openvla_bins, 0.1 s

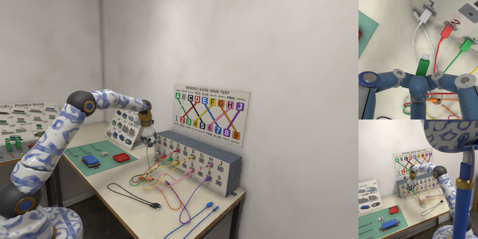R -173 157 1065, 2 88 48, 76 30 -58, 9, tips 0 -8 132, 4 7 131, 19 -11 104. Base. Camera 561, 6 -97 -24

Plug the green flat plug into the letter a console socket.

123 125 132 137 137 129 0 128 128 128 128 128 128 128 128 128 128 128 128
